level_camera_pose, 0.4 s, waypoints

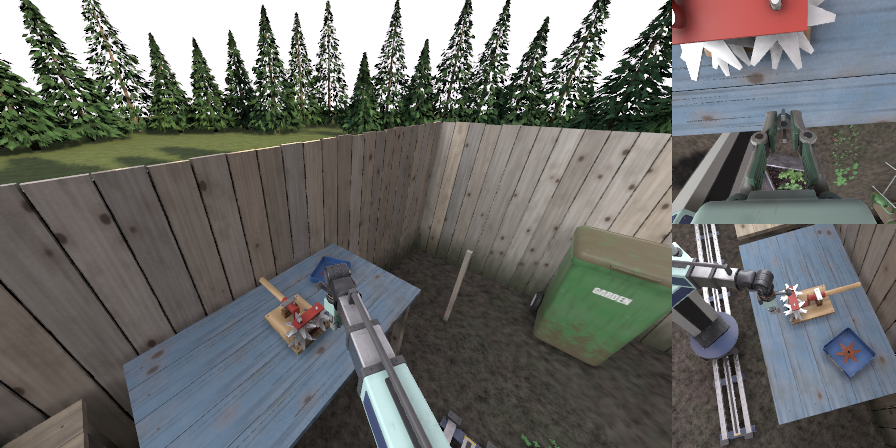R 2 711 540, 0 100 0, 72 0 69, 17. Base. Camera 840, 0 48 88, 100 0 0
R500678385500600500572500569017 B500500500

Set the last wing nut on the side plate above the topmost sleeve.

R484672401500600500572500569000
